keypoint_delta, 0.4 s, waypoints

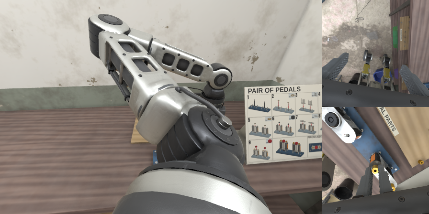R 156 322 349, 0 100 0, 34 0 94, 14. L -426 101 -84, 0 100 0, 27 0 96, 110. Base. Head -74 32. Camera 458, 0 52 85, 100 0 0

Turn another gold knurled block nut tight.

R500500500486500522515500478 B500500500 E501500
